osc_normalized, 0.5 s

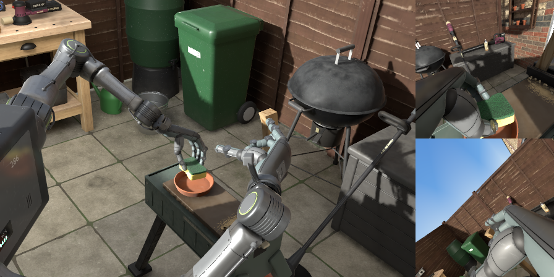R 650 145 1374, -58 80 -14, 78 59 20, 77, tips 18 -13 147, 25 124 148, 7 40 112, -15 126 144, -33 123 122. L 480 603 955, 31 -32 -90, -83 -54 -10, 46, tips 19 -20 149, 25 -83 149, 4 -84 149, -15 -80 146, -33 -80 130. Camera 632 -733 1920, -7 84 -54, 99 11 5

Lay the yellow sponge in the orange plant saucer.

[-0.001, 0.003, 0.000, 0.000, 0.000, 0.000, -0.35, 0.000, 0.000, 0.000, 0.000, 0.000, 0.000, 0.000, 0.000, 0.000, 0.000, 0.000, 0.000, 0.000, 0.000, 0.000, 0.002, 0.004, -0.283, -0.010, -0.008, -0.001, 0.45, 0.000, 0.000, 0.000, 0.000, 0.000, 0.000, 0.000, 0.000, 0.000, 0.000, 0.000, 0.000, 0.000, 0.000, 0.000]
